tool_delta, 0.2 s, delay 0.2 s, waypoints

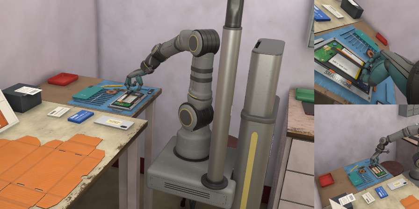R -89 548 1433, -7 99 -9, -91 -3 42, 0, tips 15 30 91, 16 47 92, 5 36 57. Base. Camera 581, 1 39 92, 100 -3 0

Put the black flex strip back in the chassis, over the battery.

R496494509500499500501t501503499i500498498m500500500 B500499500
